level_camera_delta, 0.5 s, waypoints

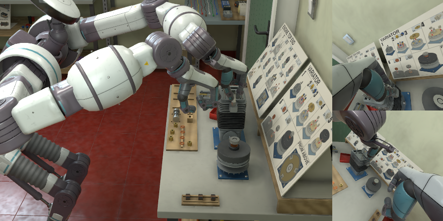R 91 610 1065, 0 100 0, 96 0 29, 8, tips 24 38 133, 26 79 135, 8 54 93. L 233 671 1292, 9 99 5, -90 10 -41, 0, tips 23 -43 153, 25 -69 155, 9 -56 78. Base. Camera 896, -1 49 87, 100 1 0

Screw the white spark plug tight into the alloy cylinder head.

R500500500500500500501t500500500i500500500m501500500 L500500502500519500500t503476492i503523491m500501501
